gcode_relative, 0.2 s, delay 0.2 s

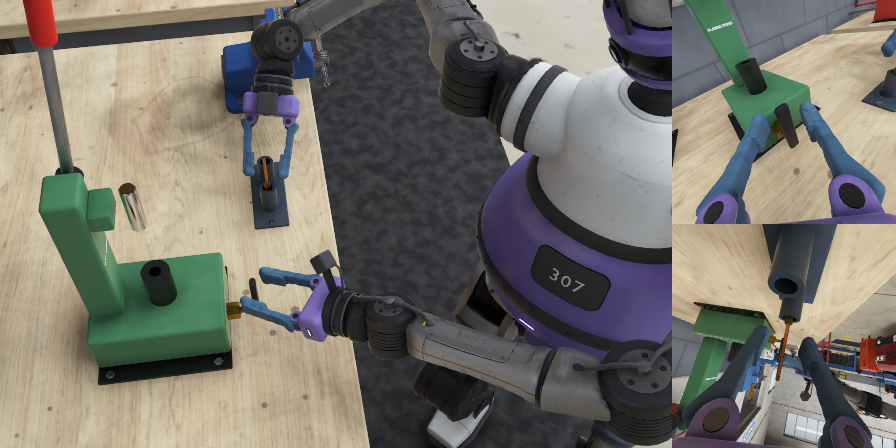R 276 -499 95, 65 37 -66, -50 87 0, 40. L 468 -344 100, 20 -95 -22, -98 -21 0, 40. Camera 897 144 1057, -49 -39 -78, -61 79 -2

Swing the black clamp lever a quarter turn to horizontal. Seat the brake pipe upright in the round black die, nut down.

T1 G91 G1 X0.5 Y0.1 Z-0.3
T2 G91 G1 X0.2 Y-0.2 Z0.0
